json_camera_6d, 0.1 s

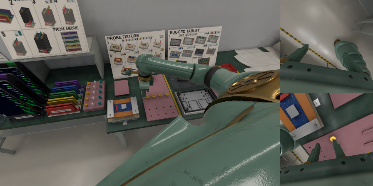R 24 -6 656, -1 60 80, 5 -80 60, 40. L -535 376 250, 0 60 80, 79 -50 37, 110. Base. Head -38 53. Camera 624, 0 -60 -80
{"right": {"position": [0.024, -0.006, 0.656], "rotation": [-0.999, -0.044, 0.023, 0.049, -0.801, 0.597], "gripper": 0.040}, "left": {"position": [-0.535, 0.376, 0.250], "rotation": [-0.617, -0.632, 0.468, 0.787, -0.496, 0.368], "gripper": 0.110}, "base": [0.000, 0.000, 0.000], "head": [-0.664, 0.933]}

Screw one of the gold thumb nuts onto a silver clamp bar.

{"right": {"position": [0.039, -0.014, 0.674], "rotation": [-0.953, 0.240, -0.186, -0.303, -0.766, 0.566], "gripper": 0.040}, "left": {"position": [-0.535, 0.376, 0.250], "rotation": [-0.617, -0.632, 0.468, 0.787, -0.496, 0.368], "gripper": 0.110}, "base": [0.000, 0.000, 0.000], "head": [-0.662, 0.933]}
